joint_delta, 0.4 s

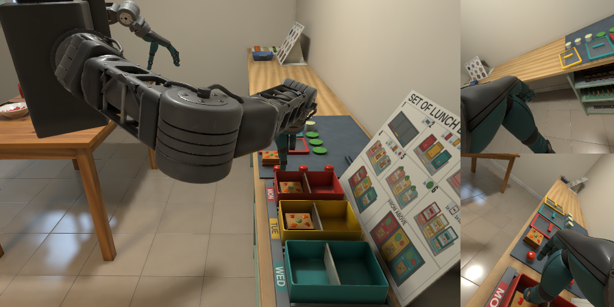R joints 53 82 -64 117 96 -50 -29, 453 -302 89, -1 -3 -100, 55 83 -3, 38, tips 15 10 124, 15 83 125, 6 43 74, -10 40 66. L joints 63 112 -55 141 82 -58 39, 380 382 237, 0 0 -100, -100 0 0, 96, tips 15 12 123, 21 -106 124, 4 -106 125, -13 -107 122. Torso joints 320. Base. Camera -38 -912 495, 43 78 -44, 87 -49 -3

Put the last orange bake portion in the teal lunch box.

R558338465460372460653501t500500500m500500500r500500500 L501501500500502500499500 B500500500
